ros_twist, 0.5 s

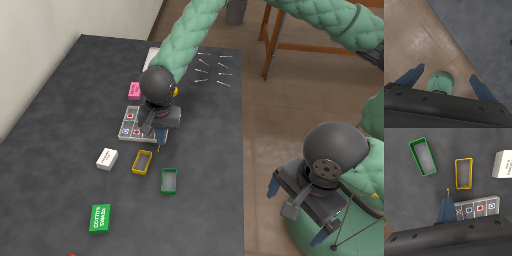R 880 -356 67, 0 0 -100, 81 -59 -1, 0. L 789 44 186, 0 0 -100, 0 -100 0, 110. Camera 1123 148 721, -39 -56 -73, -84 53 4

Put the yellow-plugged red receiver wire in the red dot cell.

right_twist: {linear: {x: 0.042, y: -0.199, z: -0.019}, angular: {x: -0.01, y: -0.01, z: -0.02}}
right_gripper: {position: 0.000}
left_twist: {linear: {x: 0.000, y: -0.001, z: 0.000}, angular: {x: 0.00, y: 0.00, z: 0.00}}
left_gripper: {position: 0.110}
